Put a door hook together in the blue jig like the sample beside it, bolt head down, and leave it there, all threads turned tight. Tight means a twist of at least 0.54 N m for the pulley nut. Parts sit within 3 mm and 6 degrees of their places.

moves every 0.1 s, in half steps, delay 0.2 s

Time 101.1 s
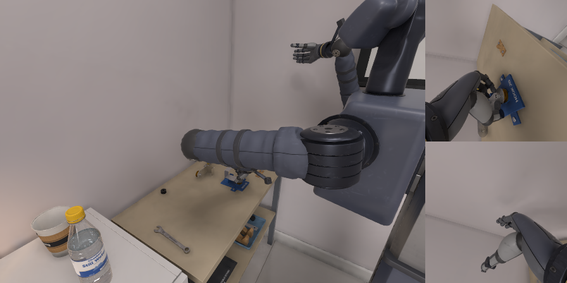C523 R600497524413494550546526585096t515488623i521606624m504606625r487607622l472604602e667563491 L530643467453584527456504410011t517472606i518436608m507456567r490458559l479459553e490561387

L503498496501400502500r500502503
L503498496499424503500m500500502r500500502
L501500497499452503500r500500502l500500501e548536519
L499502498498476501500
hold
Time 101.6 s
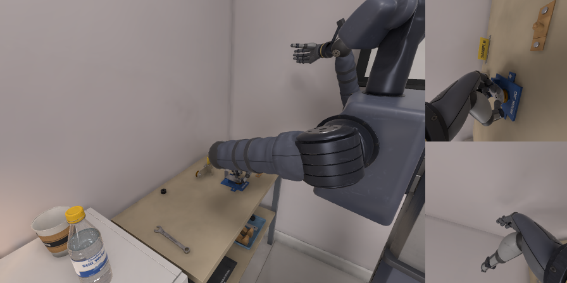C523 R600497524413494550547526584096t515488623i521606624m504606625r487607622l472604602e667563491 L530643465451584478545503411010t517471606i518436608m507456573r490460564l478460558e509576400

Ll501501501
hold
Lt500497500i500504500
Lt500495500i500505500e500508496
L501498502500502500500i500505500
L500500500t500497500i501506500e497512490
